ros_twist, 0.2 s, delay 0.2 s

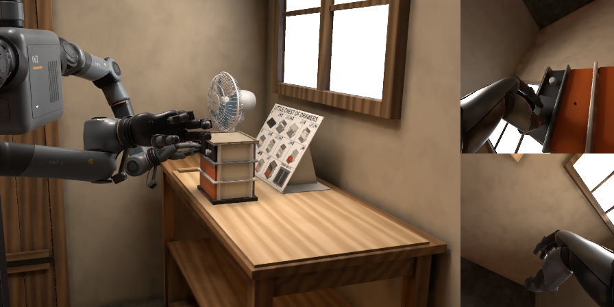R 518 -356 1098, 52 -85 12, 83 53 15, 50, tips 17 14 124, 27 80 125, 6 80 125, -13 40 67. L 484 393 922, 94 33 0, -22 61 -76, 11, tips 17 -31 124, 25 -60 124, 6 -57 125, -13 -40 62. Base. Camera 590 -1274 1262, 1 98 -21, 100 0 1

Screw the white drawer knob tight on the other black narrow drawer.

right_twist: {linear: {x: 0.000, y: 0.000, z: 0.000}, angular: {x: 0.00, y: 0.00, z: 0.00}}
right_gripper: {position: 0.050}
right_thumb: {thumb_x: 0.000, thumb_y: 0.000, thumb_z: 0.000}
right_index: {index_x: 0.000, index_y: 0.000, index_z: 0.000}
right_middle: {middle_x: 0.000, middle_y: 0.000, middle_z: 0.000}
right_ring: {ring_x: 0.000, ring_y: 0.000, ring_z: 0.000}
left_twist: {linear: {x: 0.008, y: 0.008, z: -0.003}, angular: {x: 1.88, y: 0.64, z: -0.06}}
left_gripper: {position: 0.000}
left_thumb: {thumb_x: 0.000, thumb_y: 0.000, thumb_z: 0.000}
left_index: {index_x: 0.000, index_y: 0.000, index_z: 0.000}
left_middle: {middle_x: 0.000, middle_y: 0.000, middle_z: 0.000}
left_ring: {ring_x: 0.000, ring_y: 0.000, ring_z: -0.005}
cmd_vel: {linear: {x: 0.000, y: 0.000}, angular: {z: 0.00}}
